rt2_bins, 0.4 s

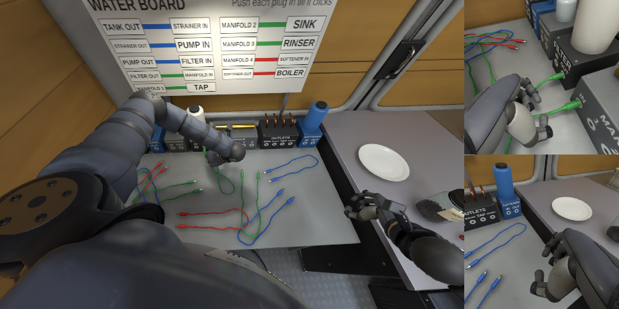R 420 -240 204, 18 47 -86, 93 -36 0, 14, tips 17 26 107, 17 67 107, 6 44 74, -10 40 66, -22 39 60. L 493 281 67, 50 11 -86, 45 -88 15, 12, tips 18 -28 106, 17 -66 107, 6 -44 74, -10 -40 66, -21 -39 60. Base. Head 25 54. Camera 116 31 701, 53 25 -81, 42 -91 0

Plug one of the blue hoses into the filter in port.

0 128 128 128 128 128 128 218 128 128 128 128 128 128 128 128 128 128 128 128 128 128 128 106 119 146 128 128 128 217 128 129 128 128 128 128 128 128 128 128 128 128 128 128 128 128 128 128 128 128
